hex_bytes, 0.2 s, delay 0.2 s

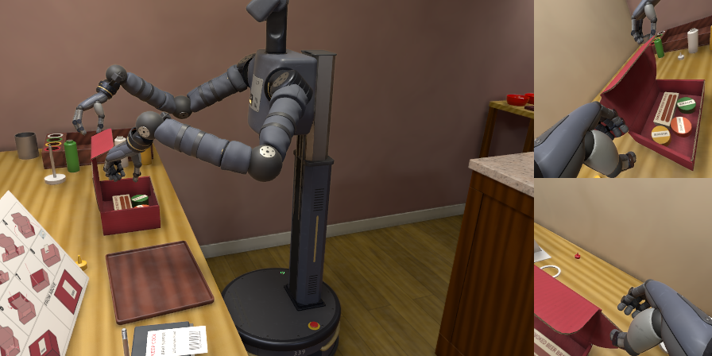R -600 440 1508, 9 95 -31, -88 -7 -47, 32, tips 15 24 125, 21 70 125, 4 70 125, -12 70 122, -27 72 109. L -394 489 1219, -3 98 21, 94 10 -33, 32, tips 15 -23 125, 21 -70 125, 4 -70 125, -12 -70 122, -27 -73 109. Base. Camera 1480, 1 37 93, 100 -2 0

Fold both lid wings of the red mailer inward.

800800800800800800AB68008008008008008008008008008008008008008008007E97C275285A841642ACC800800800800800800800800800800800800800800800800800800
